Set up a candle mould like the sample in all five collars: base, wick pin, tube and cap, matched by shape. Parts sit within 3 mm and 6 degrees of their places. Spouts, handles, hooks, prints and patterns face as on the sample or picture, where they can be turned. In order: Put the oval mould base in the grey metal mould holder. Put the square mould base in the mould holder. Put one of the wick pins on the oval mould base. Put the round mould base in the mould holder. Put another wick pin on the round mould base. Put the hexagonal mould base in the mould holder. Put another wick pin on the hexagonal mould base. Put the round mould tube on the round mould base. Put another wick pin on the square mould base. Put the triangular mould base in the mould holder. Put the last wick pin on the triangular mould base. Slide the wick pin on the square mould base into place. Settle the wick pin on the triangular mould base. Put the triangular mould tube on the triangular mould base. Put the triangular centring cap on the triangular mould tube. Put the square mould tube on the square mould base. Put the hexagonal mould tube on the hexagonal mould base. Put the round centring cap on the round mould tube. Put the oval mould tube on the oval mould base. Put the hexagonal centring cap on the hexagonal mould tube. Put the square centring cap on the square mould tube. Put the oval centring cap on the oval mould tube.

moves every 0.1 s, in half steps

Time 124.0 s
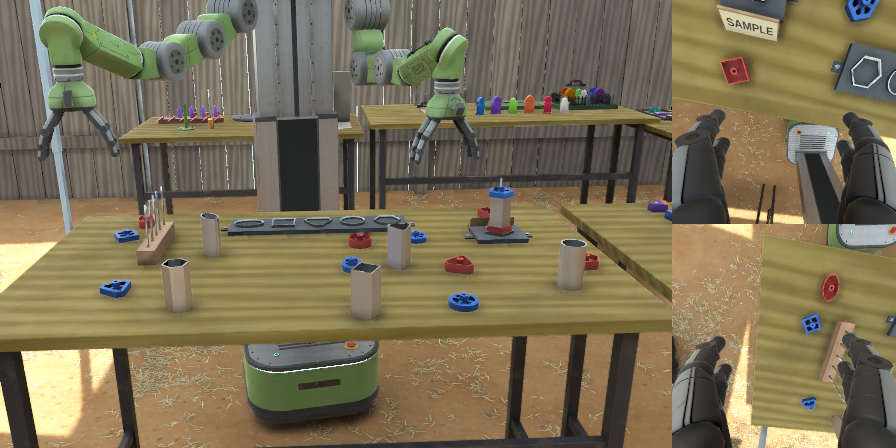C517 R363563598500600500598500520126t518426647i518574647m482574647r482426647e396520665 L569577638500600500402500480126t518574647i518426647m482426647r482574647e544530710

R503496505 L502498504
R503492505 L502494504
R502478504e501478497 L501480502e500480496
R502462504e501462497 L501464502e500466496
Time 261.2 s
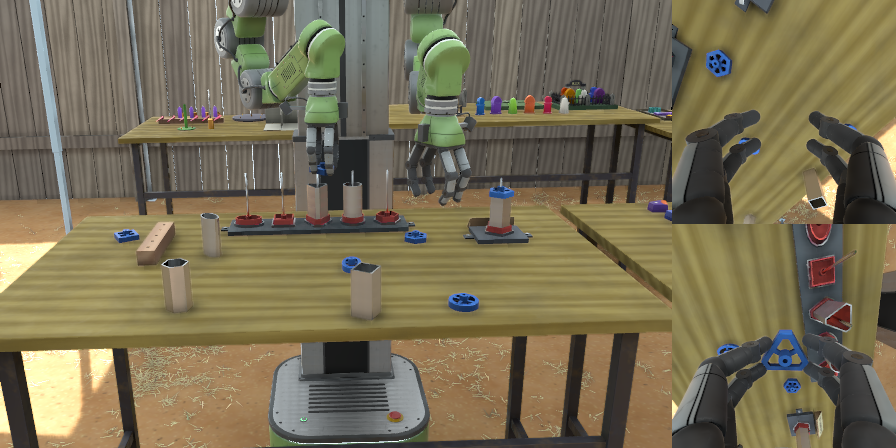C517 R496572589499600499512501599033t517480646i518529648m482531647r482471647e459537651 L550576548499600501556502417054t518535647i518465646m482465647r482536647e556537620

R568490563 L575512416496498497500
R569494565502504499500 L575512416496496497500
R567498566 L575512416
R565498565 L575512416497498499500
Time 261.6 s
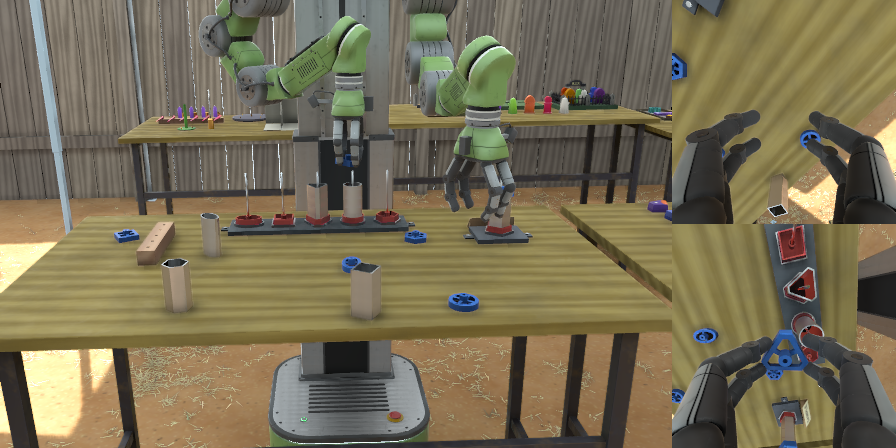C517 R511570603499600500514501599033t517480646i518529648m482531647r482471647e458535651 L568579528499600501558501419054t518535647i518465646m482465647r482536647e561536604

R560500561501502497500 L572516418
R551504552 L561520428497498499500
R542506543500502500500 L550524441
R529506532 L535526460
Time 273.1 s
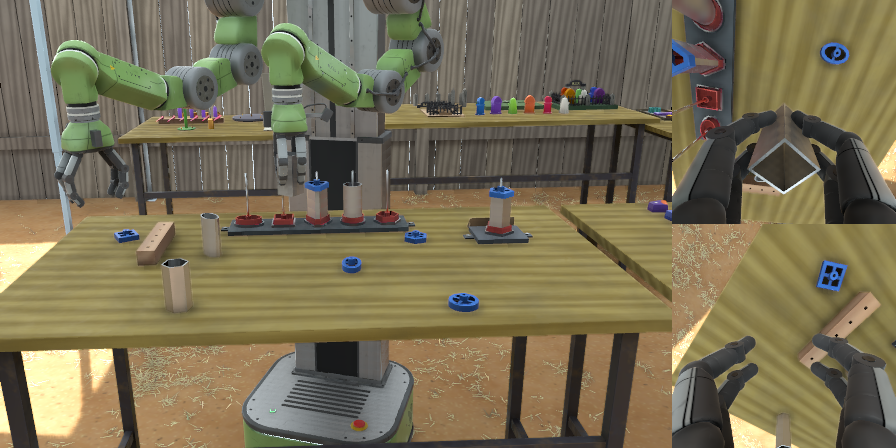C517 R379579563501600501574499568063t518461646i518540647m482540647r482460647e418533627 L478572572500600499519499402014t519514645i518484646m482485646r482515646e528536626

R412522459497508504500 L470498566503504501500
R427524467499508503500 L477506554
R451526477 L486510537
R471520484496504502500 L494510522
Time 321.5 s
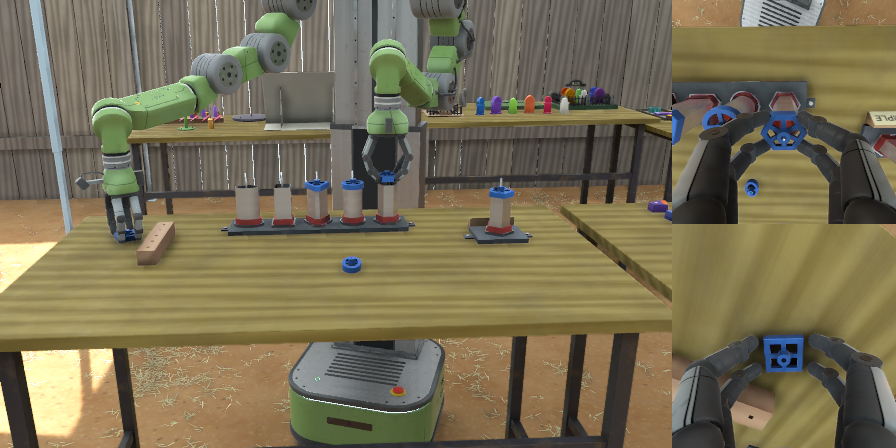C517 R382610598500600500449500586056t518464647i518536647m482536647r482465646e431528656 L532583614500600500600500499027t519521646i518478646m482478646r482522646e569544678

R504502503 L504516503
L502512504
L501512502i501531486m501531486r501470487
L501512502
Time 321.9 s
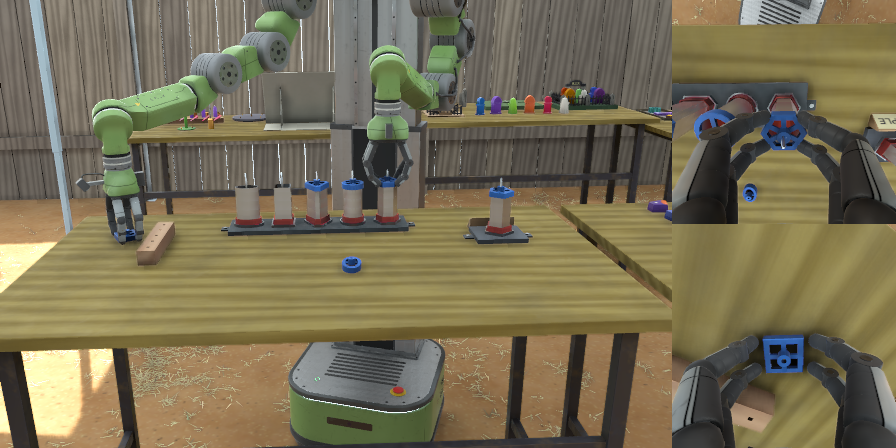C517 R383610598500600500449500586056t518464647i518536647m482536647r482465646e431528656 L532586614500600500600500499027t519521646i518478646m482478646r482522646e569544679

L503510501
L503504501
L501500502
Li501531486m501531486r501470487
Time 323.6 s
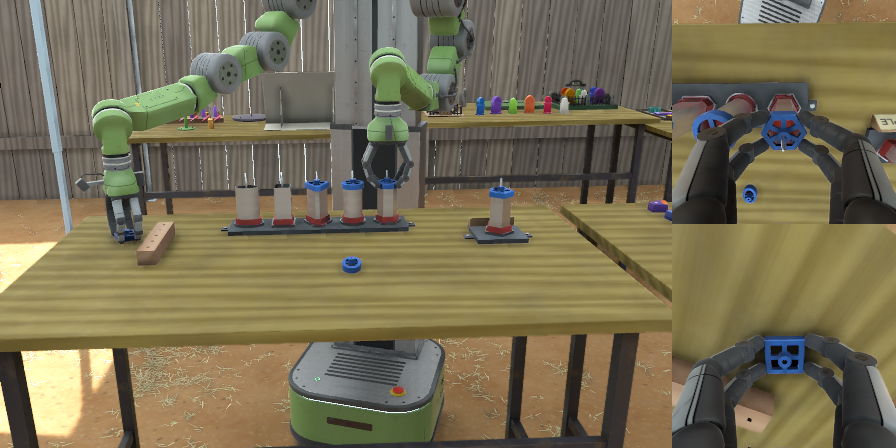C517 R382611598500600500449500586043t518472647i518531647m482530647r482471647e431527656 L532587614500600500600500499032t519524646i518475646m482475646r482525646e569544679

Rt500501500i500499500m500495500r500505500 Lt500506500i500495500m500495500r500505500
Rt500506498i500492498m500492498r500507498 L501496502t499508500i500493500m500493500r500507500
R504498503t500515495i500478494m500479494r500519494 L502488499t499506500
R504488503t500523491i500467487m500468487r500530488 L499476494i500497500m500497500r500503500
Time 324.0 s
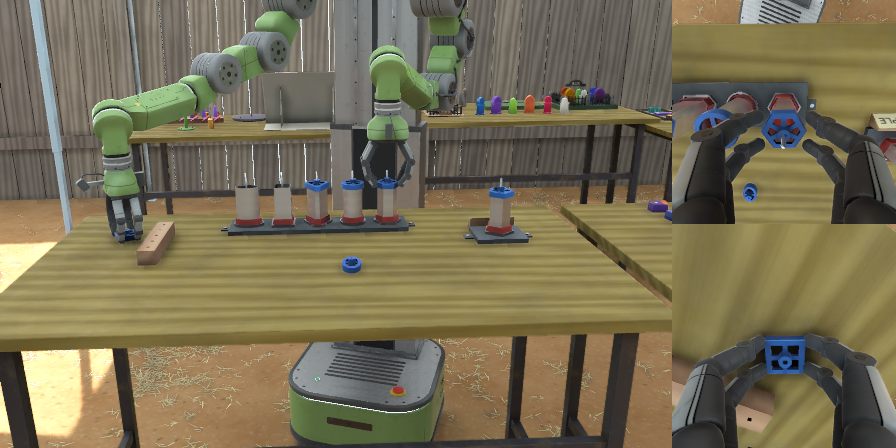C517 R383611598500600500449500586041t518473647i518530647m482529647r482473646e431528656 L532586614500600500600500499045t519531646i518470647m482470646r482531646e569544678

R505474502t500524491i500465486m500466486r500532487 L496466484
R517454502498502501500i500466487m500467487 L491460466r500499500
R535438506500504500500i500467487 L484462450
R559428512500508500500 L479474436
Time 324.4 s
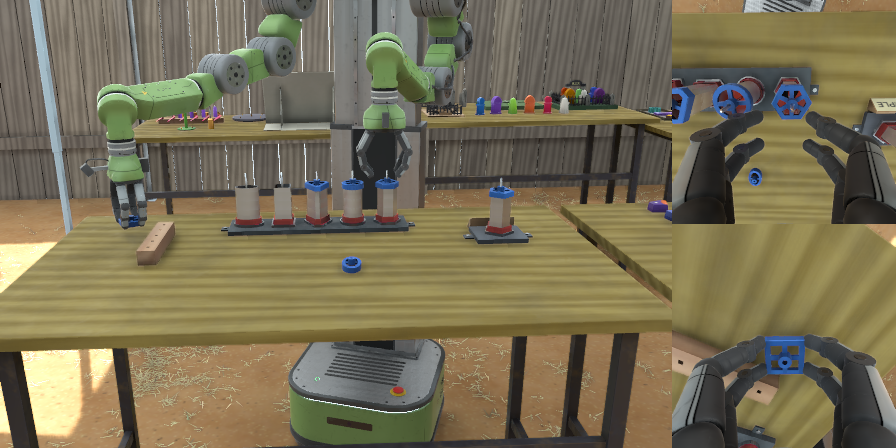C517 R387601599500600499451500587039t518474646i518529646m482528646r482473646e434528659 L529578605500600500600500499046t518531646i518469647m482469646r482531646e565539672

R576426514500512500500 L477488428
R591430517502516499500 L477504424
R597434516502516499500 L477518424498502501500
R603438517502516499500 L477528424
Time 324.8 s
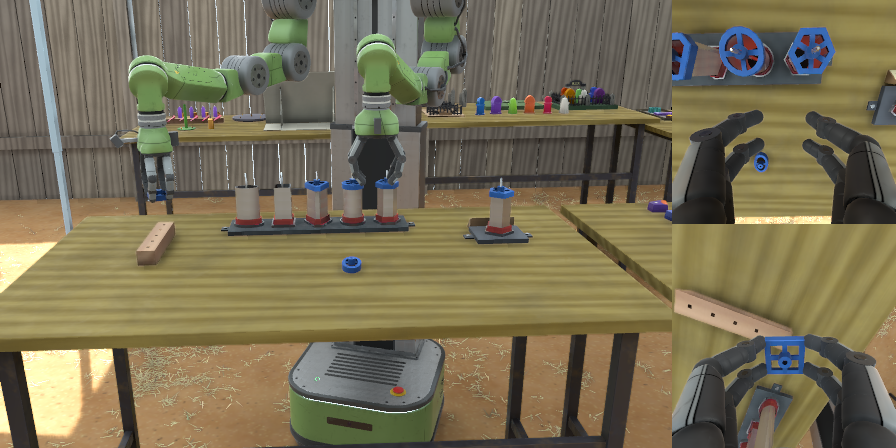C517 R405587602499600499460501592039t518474646i518529646m482528646r482473646e446530666 L524580590500600501600500498046t518531646i518469647m482469646r482531646e558538657

R604440519504518498500 L475532425
R604442519504518498500 L475532425
R604444516501516497500 L475534425
R605446518501516497500 L475534425
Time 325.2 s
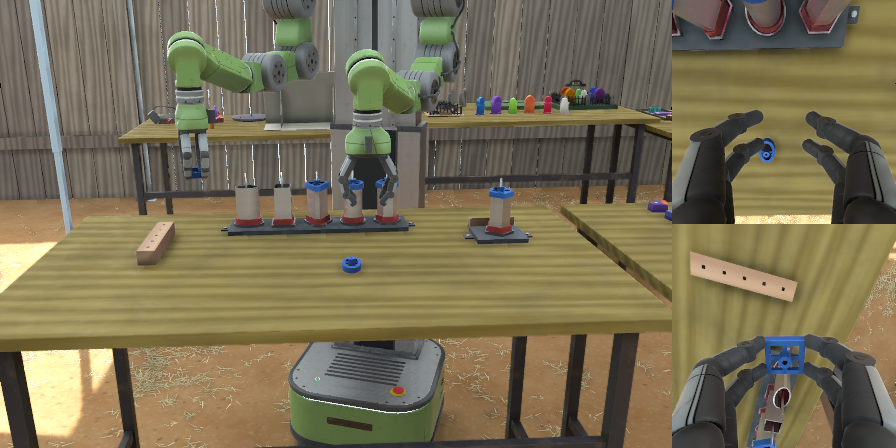C517 R426575605499600499471501596039t518474646i518529646m482528646r482473646e457529674 L518587574501600501600500498046t518531646i518469647m482469646r482531646e552539643

R608450519502518499500 L474534427498502501500
R611462520504520498500e539502522 L474536427e484494463
R615472520504520498500 L476538426
R615484520501518497500 L479540432
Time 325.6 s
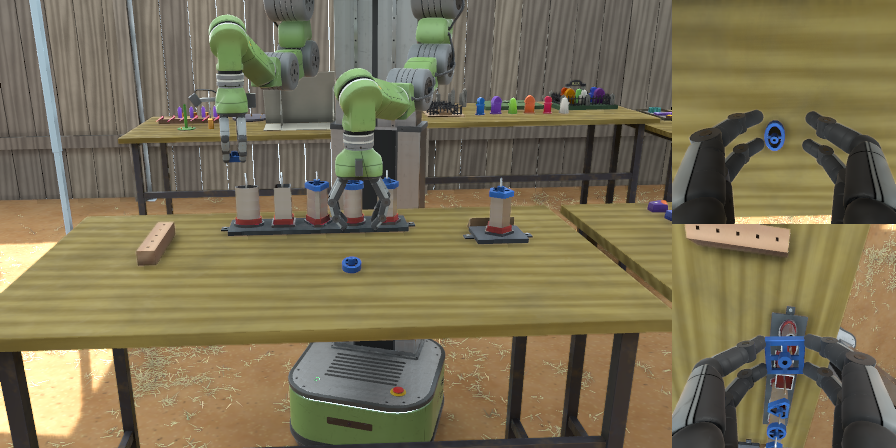C517 R448568608499600499484500599039t518474646i518529646m482528646r482473646e466529679 L513594559500600502600500498046t518531646i518469647m482469646r482531646e546537630

R615492520501518497500 L479538436
R604506519501518497500 L483540452
R588514516502514499500 L488534465496502500500
R561520512502510499500 L492528481
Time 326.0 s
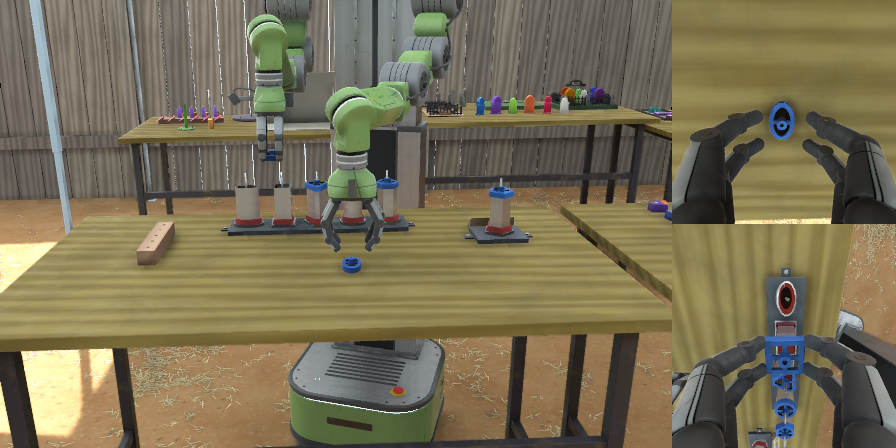C517 R468569611498600500495500600039t518474646i518529646m482528646r482473646e472531684 L510602549501600501600499497046t518531646i518469647m482469646r482531646e542532619

R539518509 L495520491
R519512506501504497500 L498512496
R508506502
R502502504
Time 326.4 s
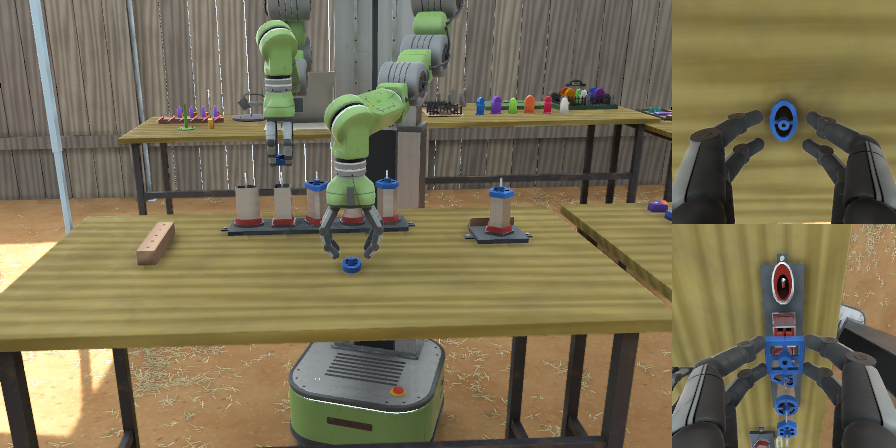C517 R471572612500600500497500600039t518474646i518529646m482528646r482473646e473534685 L509604548501600500600499497046t518531646i518469647m482469646r482531646e541532618

hold
hold
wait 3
R498500501 L502498504
hold
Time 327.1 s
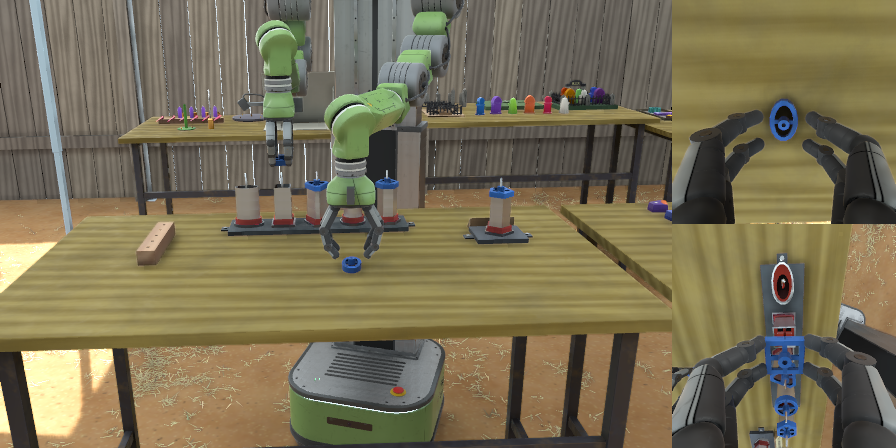C517 R471572612500600500497500600039t518474646i518529646m482528646r482473646e473534685 L509604548500600500600500497046t518531646i518469647m482469646r482531646e541532618

hold
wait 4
R503510505 L501502502
R504520507500498500500 L501506502
R503524505 L500510504
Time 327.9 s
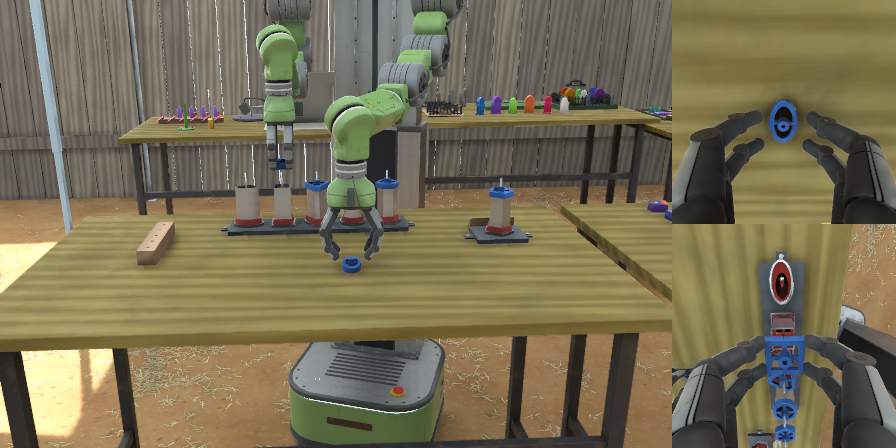C517 R472575612500600500497500600039t518474646i518529646m482528646r482473646e473536686 L509605548500600500600500497046t518531646i518469647m482469646r482531646e541532618

R501520502 L500510504
R499520503 L500512504
R499520503e499506503 L501512502
R498520501 L501512502
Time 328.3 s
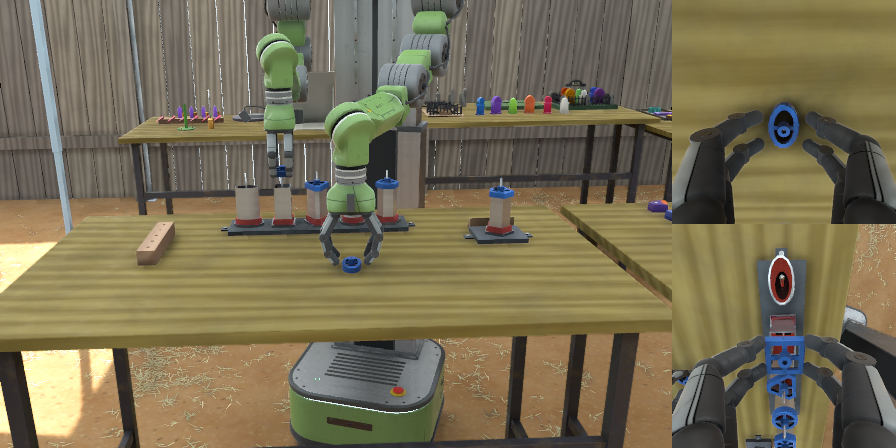C517 R471579612500600500496500600039t518474646i518529646m482528646r482473646e473538686 L509608548500600500600500497046t518531646i518469647m482469646r482531646e541533618

R500522500 L501510502
R500522500 L502510504
R500520500 L501506502
R498518501498500501500 L501504502
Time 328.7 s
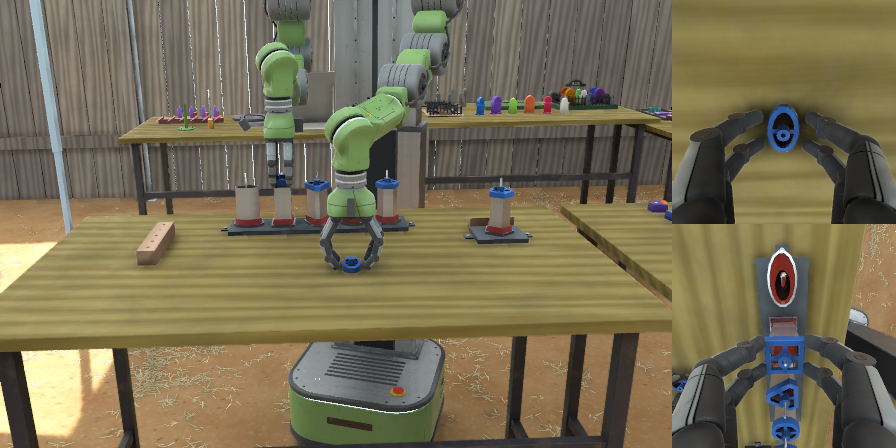C517 R471583612500600500497500600039t518474646i518529646m482528646r482473646e473540687 L510610548501600500600499497046t518531646i518469647m482469646r482531646e541533618

R499514503 L499502503
R501512502
R501512502
R501510502
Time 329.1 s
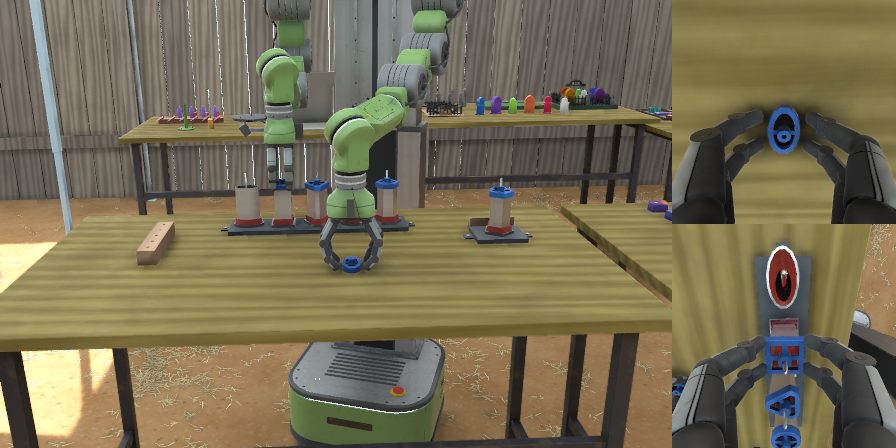C517 R471586612499600500496500600039t518474646i518529646m482528646r482473646e473542687 L509610548500600500600500497046t518531646i518469647m482469646r482531646e541533618

R501508502
hold
R499500503
hold
hold
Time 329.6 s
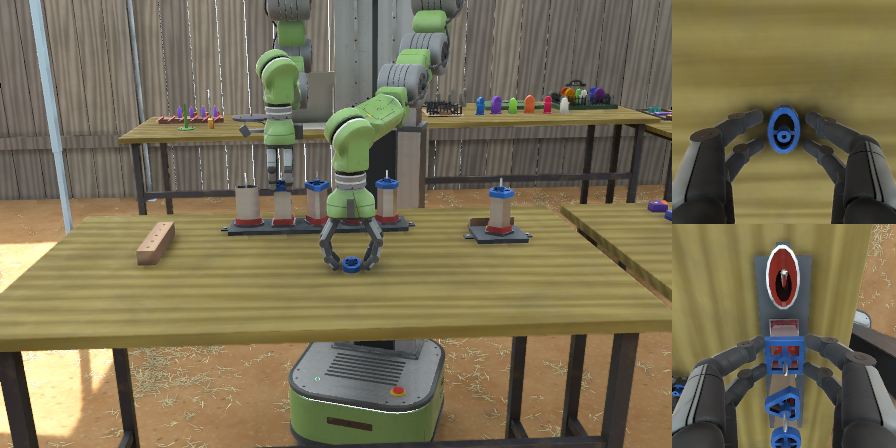C517 R471587612499600500496500600039t518474646i518529646m482528646r482473646e473543687 L509610548500600500600500497046t518531646i518469647m482469646r482531646e541533618

hold
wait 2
R501498502t500512496i500482495m500483495r500517495 L501500502t500495500i500505500m500505500r500495500
Rt500501500i500499500m500499500r500501500
R501498502t500499500i500501500m500501500r500499500 Li500505500m500505500
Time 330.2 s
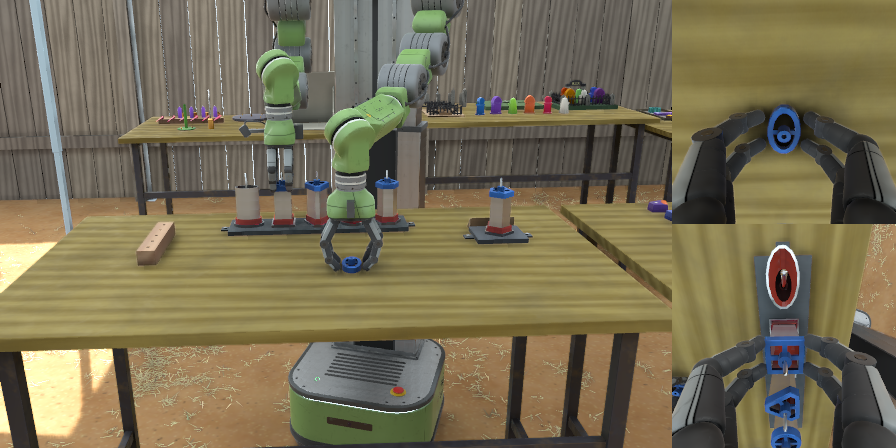C517 R471587612499600500496500600040t518473646i518529646m482529646r482473646e473543687 L509611548500600500600500497040t518528646i518472647m482472646r482528646e541533617

Rt500499500i500501500m500501500r500499500 L502500504t500495500i500505500m500505500r500495500
Rt500498500i500501500m500501500r500498500 Li500505500m500505500r500496500
Rt500498500i500502500m500502500r500498500 Lt500496500i500505500m500505500r500496500
Rt500493500i500506500m500506500r500494500 L502500504500502500500t500496500i500505500m500505500r500496500
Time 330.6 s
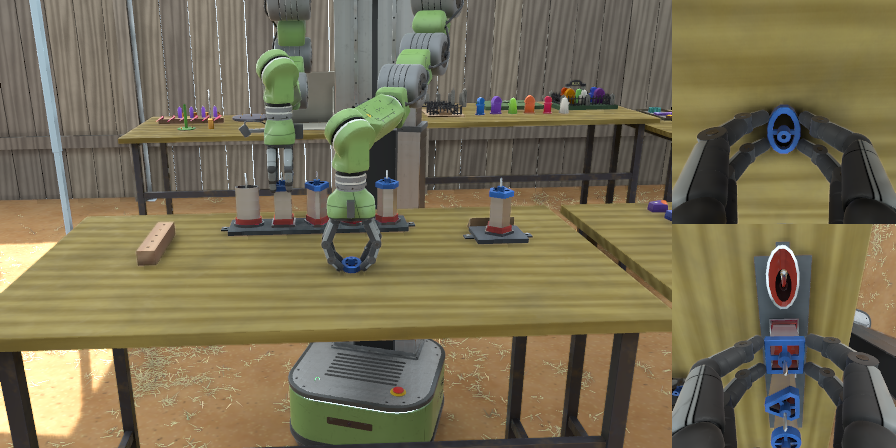C517 R471587612499600500496500600045t518471647i518531646m482531646r482470646e473543687 L509611548500600500600500497032t518524646i518476647m482476646r482524646e541533618

R501498502 Lt500500501i500501500m500501500r500499500
R501494502i500503500m500503500 Lt500492497i500512496m500512496r500488496
R499488503 L501498502t500483493i500525490m500524490r500476490
R492478502 L501488502t500477490i500533485m500532485r500468485
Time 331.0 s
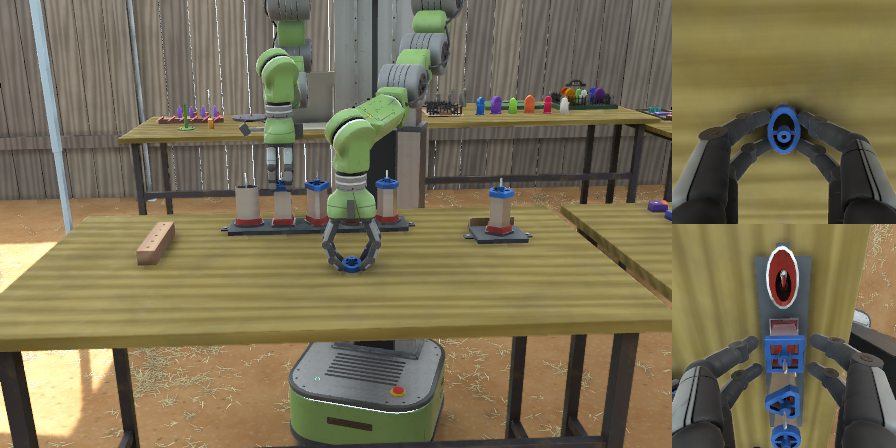C517 R471586612499600500497500600055t518465647i518536646m482536646r482465646e473542687 L509611548500600500600500496029t518522646i518477646m482478646r482522646e541533618

R480468502 L500476504
R466458500 L490460515498508501500t500485494i500523491m500522492r500479492
R452454503 L479450528500516500500i500522492m500520493r500480493
R438454504 L460442544500528500500t499484494i500524491m500522492r500479492
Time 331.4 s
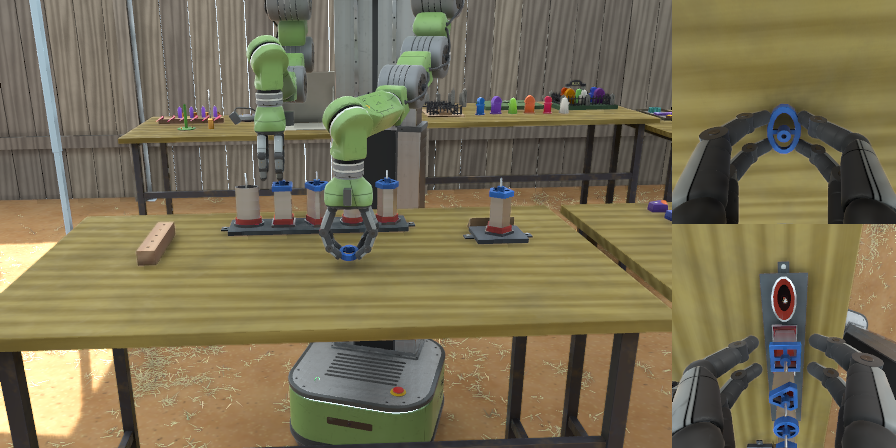C517 R464578612499600500496500600056t518464647i518536646m482536646r482465646e472537686 L507604551500600500600500491027t519521646i518478646m482480646r482521646e541534621

R429460507 L447440558500538500500t499482493i500527489m500525490r500475490
R422466508 L437444568500546500500t499480491i500530486m500528487r500472487
R420476512e478486489 L434446572502550499500t500479491i500531486m500530486r500471487
R419488514e476494490 L432450576502552499500e472498533
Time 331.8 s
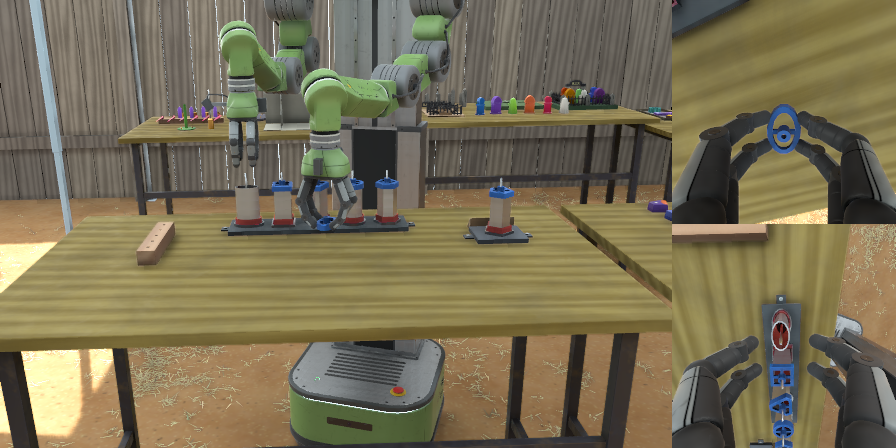C517 R449571613500600500496500600056t518464647i518536646m482536646r482465646e468532685 L496592564500600499592500461027t519521646i518478646m482480646r482520645e537534629

R419498519e478500494 L431452574502550499500e471498531
R420508520 L430454577503550501500e470496528
R422514524 L430452577503552501500
R424518528 L430452577502552499500
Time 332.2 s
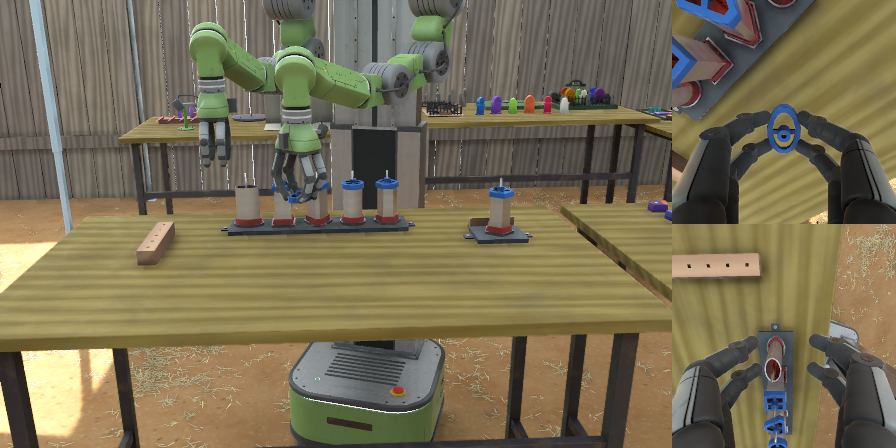C517 R432573617500600500496500600056t518464647i518536646m482536646r482465646e463533684 L481583579500600499573500431027t519521646i518478646m482480646r482520645e532533636

R424520532 L430452577502552499500
R425522534 L432452576502552499500t499482493i500528488m500526489r500475490
R430524535 L432454576501552502500t499480492i500530487m500528488r500473488
R437526534 L432460576501552502500t499482493i500527489m501525490r501476490
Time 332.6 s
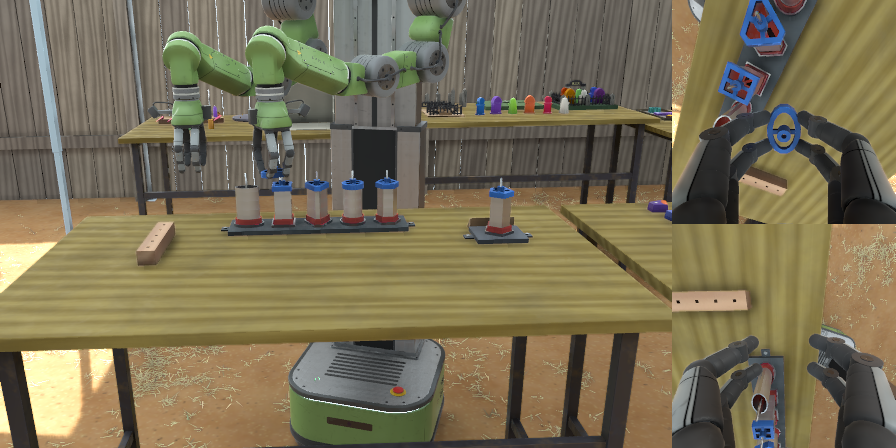C517 R418577623500600500496500600056t518464647i518536646m482536646r482465646e459535685 L469574592500600500547499412027t519521646i518478646m482480646r482520645e525529642

R446528534 L434468575502550499500t499485494i501522491m501520492r501480492
R458528527 L439482567502546499500
R468526522 L450498559501540502500i501523491r501480493
R483522514e495504503 L466510541501528502500i501523491m501521492r501480493
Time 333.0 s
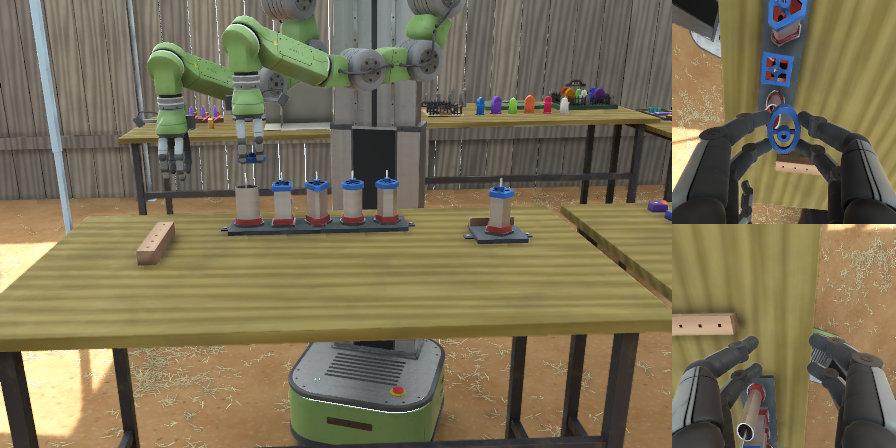C517 R406584629500600500496500600056t518464647i518536646m482536646r482465646e456537687 L454569608500600500511500401027t519521646i518478646m482479646r482520646e518526647

R491516509 L481512524501516502500m501521492
R499508503 L493510513
L499506507500502500500
R503498501
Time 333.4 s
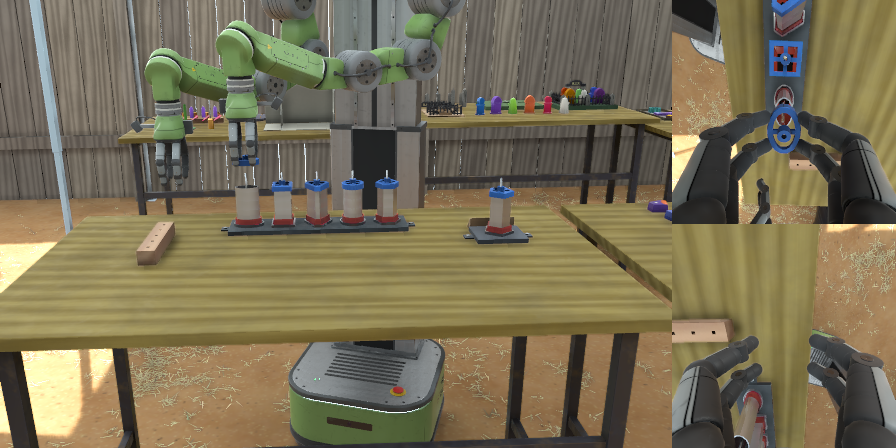C517 R405586630500600500496500600056t518464647i518536646m482536646r482465646e456538687 L451572611500600500503500400027t519521646i518478646m482480646r482521646e516527648

hold
hold
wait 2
R505498502 L506498499
hold
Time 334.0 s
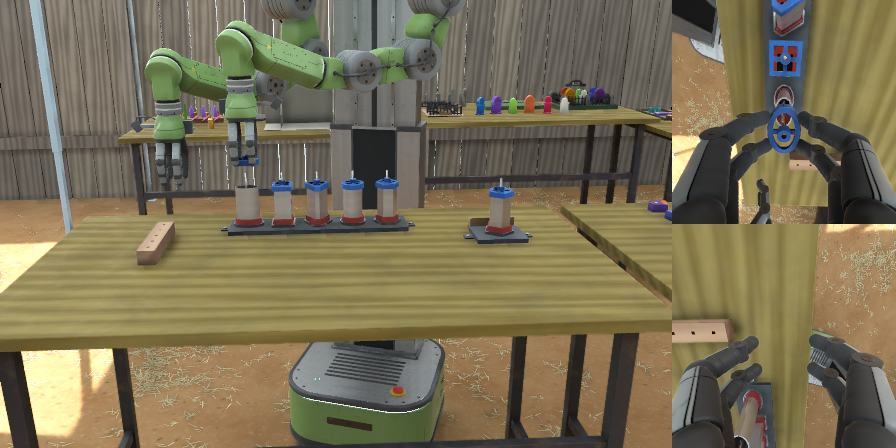C517 R405586630499600500496500600056t518464647i518536646m482536646r482465646e456538687 L451572611500600500503500400027t519521646i518478646m482480646r482521646e517527648

hold
hold
hold
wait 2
L499510503500504500500
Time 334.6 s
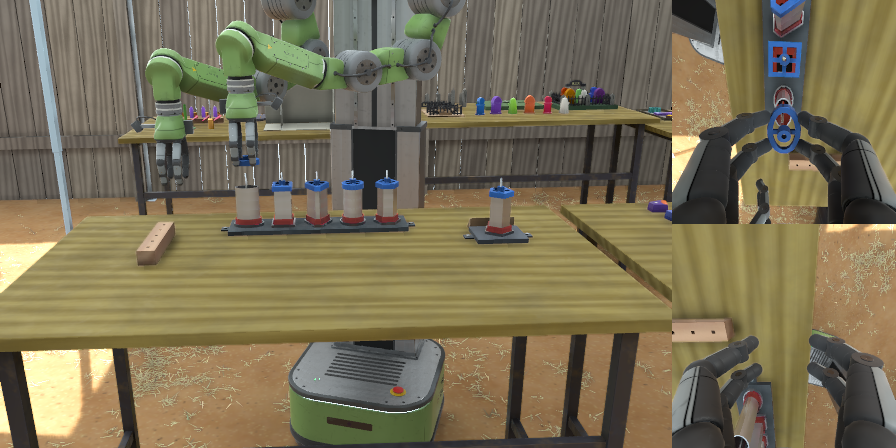C517 R405586630499600500496500600056t518464647i518536646m482536646r482465646e456538687 L451572611500600500503500400027t519521646i518478646m482480646r482521646e517527648

L497520504
L497524504500504500500
L499520503499502503500
L502520504
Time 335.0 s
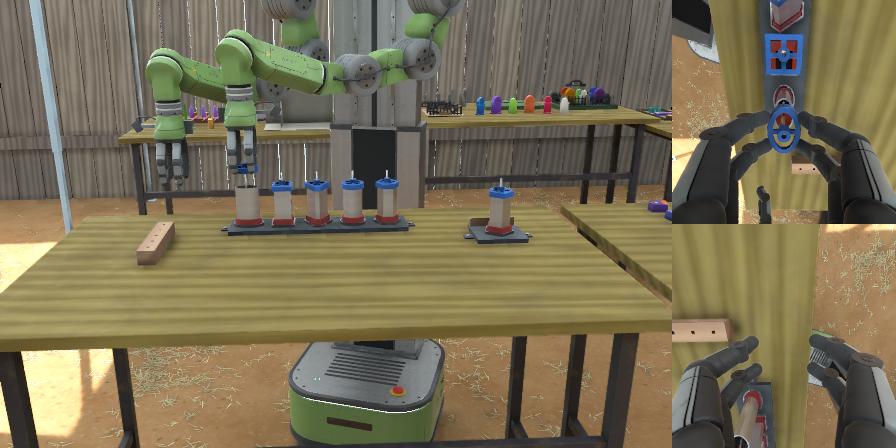C517 R405586630499600500496500600056t518464647i518536646m482536646r482465646e456538687 L450577612500600500501500400027t519521646i518478646m482480646r482521646e516529648

L504520503
L505520502
L505520502
L505522502
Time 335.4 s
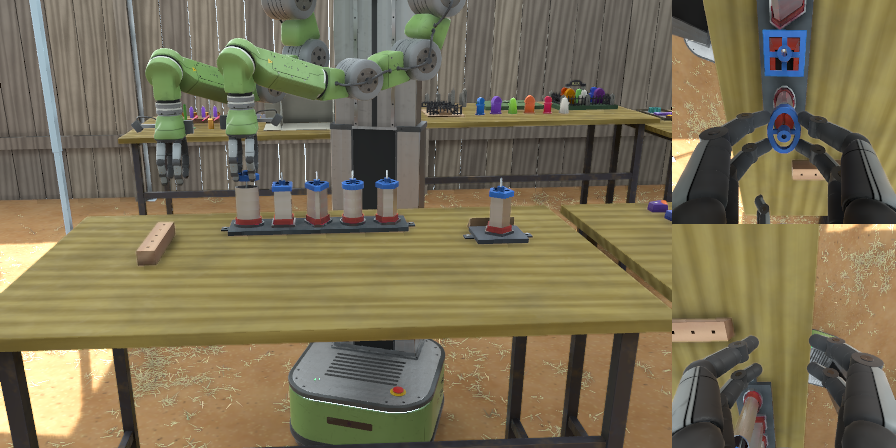C517 R405586630499600500496500600056t518464647i518536646m482536646r482465646e456538687 L450581612500600500501500400027t519521646i518478646m482480646r482521646e517532648

L505520502
L504518500
L503514501e500512500
Re498502496 L504512503e497512499
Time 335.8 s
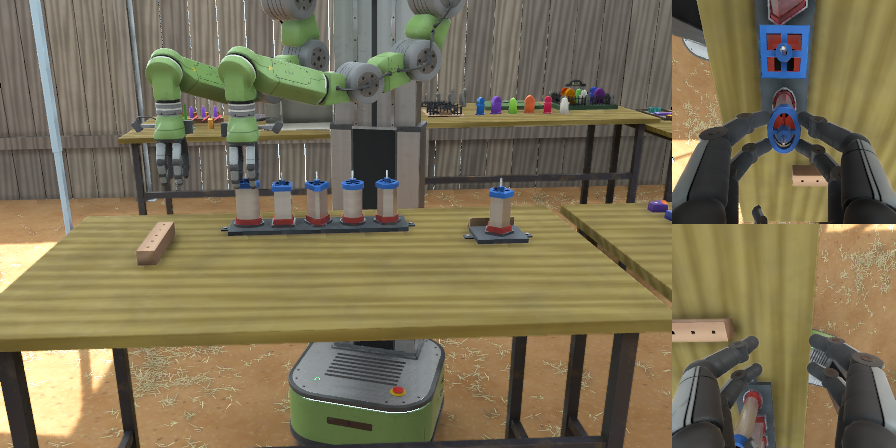C517 R405586630499600500496500600056t518464647i518536646m482536646r482465646e456538687 L451585612500600500501500400027t519521646i518478646m482480646r482521646e518534649

L504510503
L503510501
L503510501
L503502501
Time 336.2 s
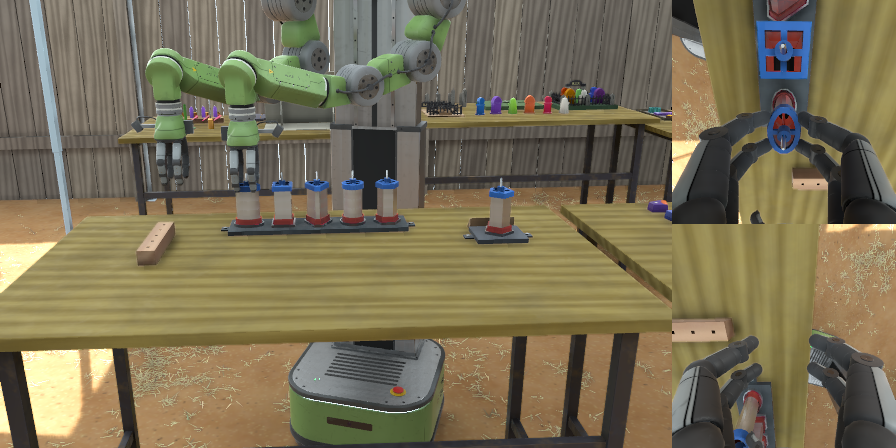C517 R405586630499600500496500600056t518464647i518536646m482536646r482465646e456538687 L451587611500600500501500400027t519521646i518478646m482480646r482521646e518536649

L504498503t499484494i501524490m501522491r501478491
Lt499482493i501527489m501525490r501475490
Lt499485494i501522491m501520492r501480492
Li501522491m501520492r501480492
Li501522491m501520492r501480492
Li501522491m501520492r501480492
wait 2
L501498502t500492498i501511497m501511497r501489497
L501496502t500499500i500501500m500501500r500499500
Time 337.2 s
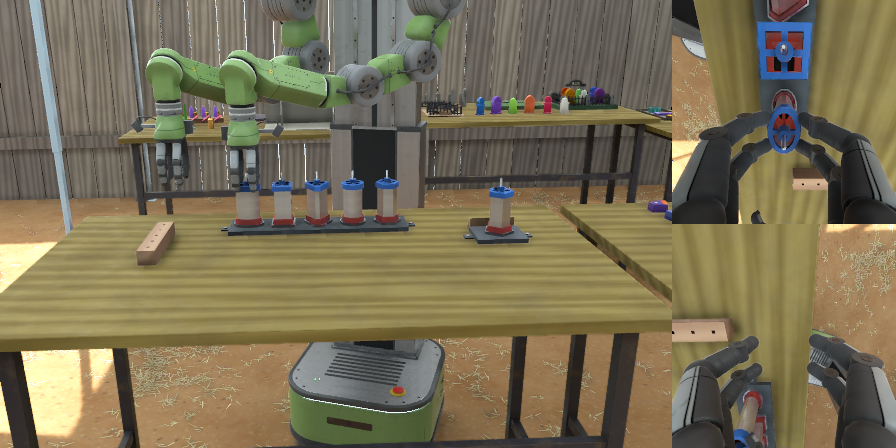C517 R405586630499600500496500600056t518464647i518536646m482536646r482465646e456538687 L451587612500600500501500400028t518522646i518478646m482479646r482521646e518536649

Lt500501500i500499500m500499500r500501500
Lt500502500i500499500m500499500r500501500
Lt500502500i500498500m500499500r500502500
Lt500502500i500498500m500498500r500502500
L503492501t500508500i500491500m500490500r500510500
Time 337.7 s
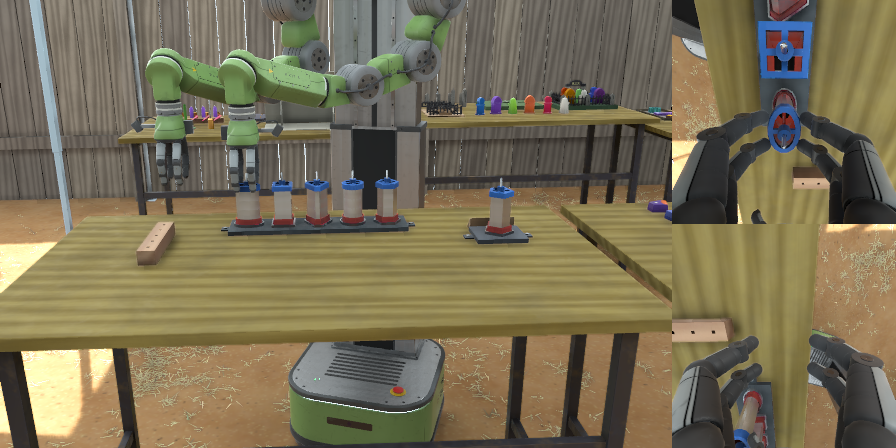C517 R405586630499600500496500600056t518464647i518536646m482536646r482465646e456538687 L450587612500600500501500400034t518525646i518475646m482477647r482524646e518535649

L503484501t500514500i500486500m500485500r500515500
L503466501t500516500i500484500m500483500r500517500
L504446503i500488500
L504428503m500493500
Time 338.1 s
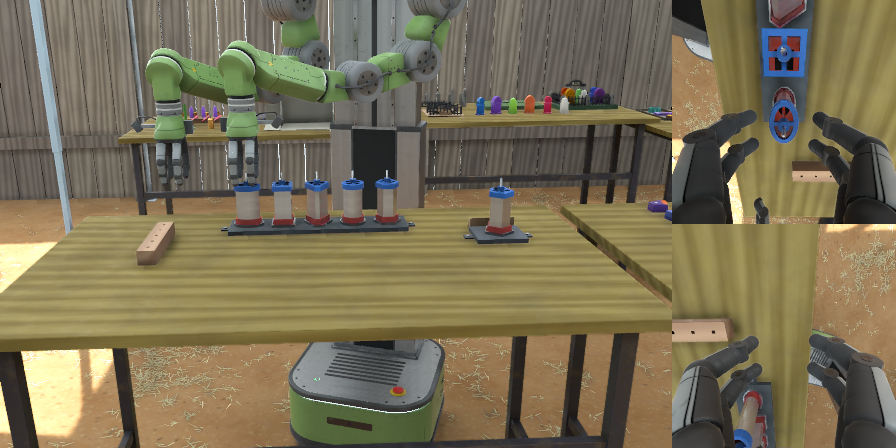C517 R405586630499600500496500600056t518464647i518536646m482536646r482465646e456538687 L450580612499600500501500400065t518541646i518460647m482460647r482540647e517533649

L504420503
L503422501
L503432501m500499500r500501500
L503450501
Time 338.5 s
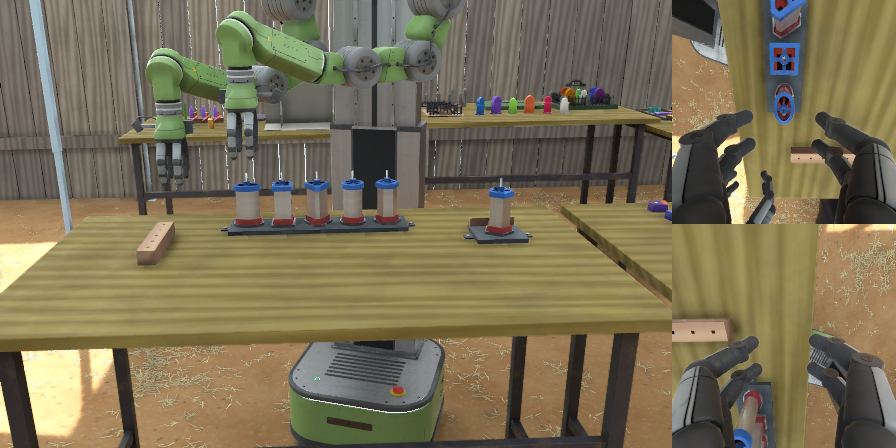C517 R405586630499600500496500600056t518464647i518536646m482536646r482465646e456538687 L451567612499600500501500400069t518542646i518457647m482458647r482542646e516524648

L503464501
L503480501
L503490501e498484496
Le499488498
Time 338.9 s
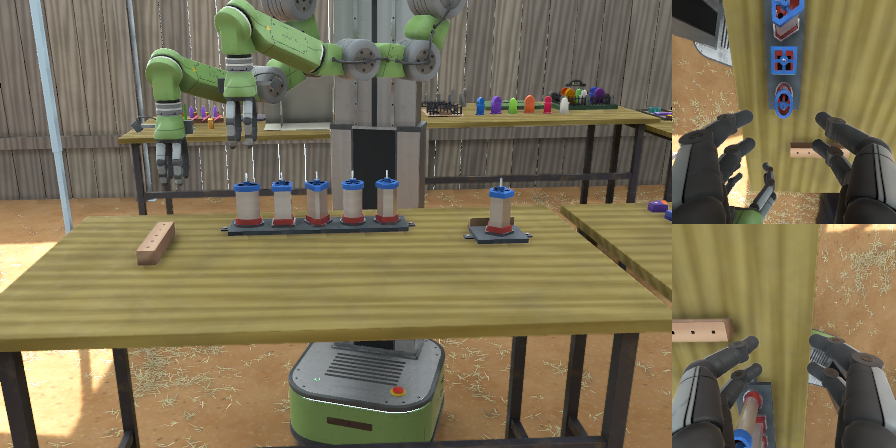C517 R405586630500600500496500600056t518464647i518536646m482536646r482465646e456538687 L451560612500600500501500400069t518542646i518457647m482457647r482543646e516520648

hold
hold
hold
hold
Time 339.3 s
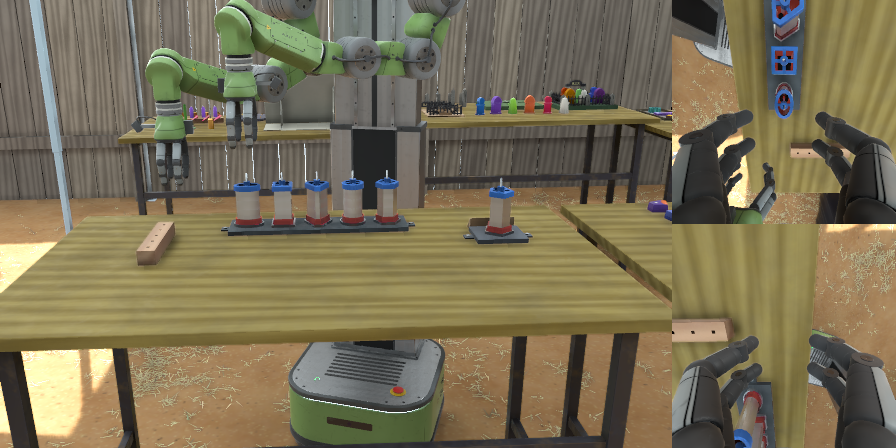C517 R405586630499600500496500600056t518464647i518536646m482536646r482465646e456537687 L451560612500600500501500400069t518542646i518457647m482457647r482543646e516519648

hold
hold
hold
hold
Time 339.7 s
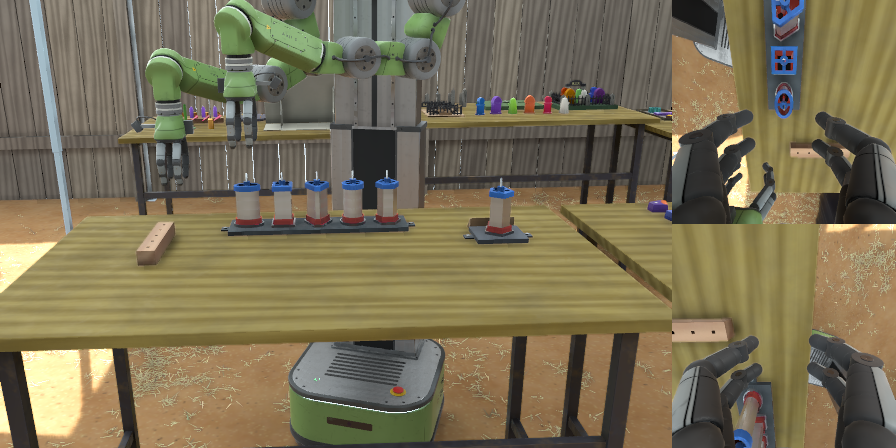C517 R405586630499600500496500600056t518464647i518536646m482536646r482465646e456537687 L451560612500600500501500400069t518542646i518457647m482457647r482543646e516519648

hold
hold
hold
hold
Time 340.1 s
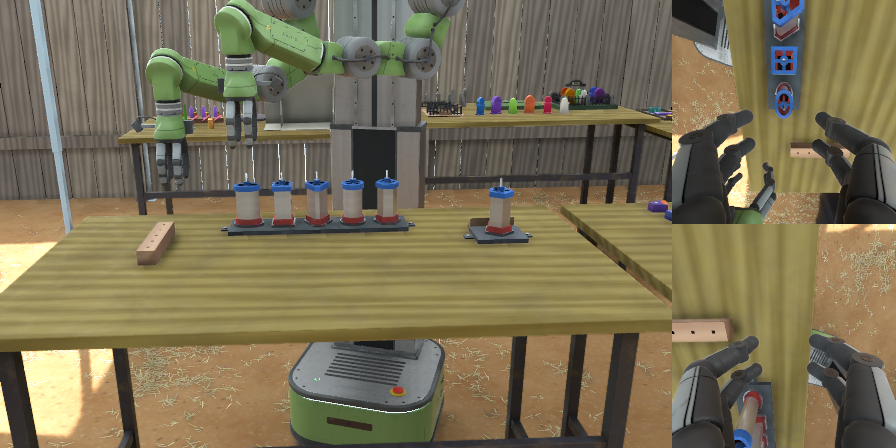C517 R405586630499600500496500600056t518464647i518536646m482536646r482465646e456537687 L451560612500600500501500400069t518542646i518457647m482457647r482543646e516519648

done
